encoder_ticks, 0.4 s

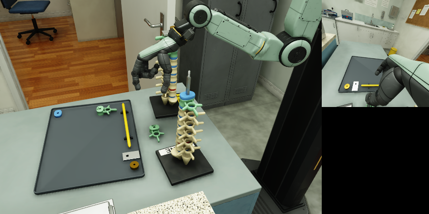R joints 14 -2 119 6 -76 24, 569 -63 238, 18 30 -94, 86 -51 0, 43, tips 20 13 149, 20 98 150, 8 52 89, -14 48 80. Torso joints 800. Base. Camera 766 610 686, -26 -75 -60, -95 32 0
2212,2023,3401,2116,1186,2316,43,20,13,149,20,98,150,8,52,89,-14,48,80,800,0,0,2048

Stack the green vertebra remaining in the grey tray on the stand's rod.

2218,2079,3262,1979,1275,2504,33,20,21,149,20,91,150,8,52,90,-14,48,79,800,0,0,2048
